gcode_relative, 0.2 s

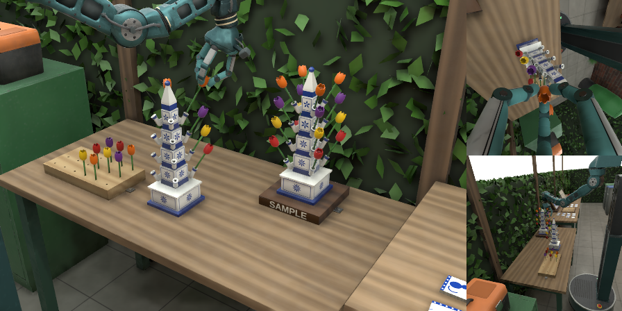R 537 -180 379, -37 30 -88, -64 60 47, 19, tips 0 -18 152, 16 9 152, -15 9 152. Base. Camera -505 -1069 836, 71 54 -45, 60 -80 -1

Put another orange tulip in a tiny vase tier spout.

G91 G1 X-6.1 Y5.9 Z-13.8 A0.0 B0.0 C0.0 S4.1
